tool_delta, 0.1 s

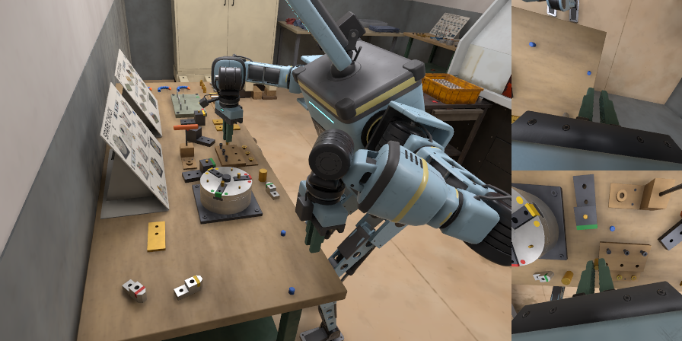R -59 529 1052, -1 100 0, -55 0 84, 9. L 153 479 502, 1 100 0, 28 0 -96, 12. Base. Camera 661, 4 53 85, 100 -8 0

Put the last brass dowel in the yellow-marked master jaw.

R534458492500500463497 L500500500
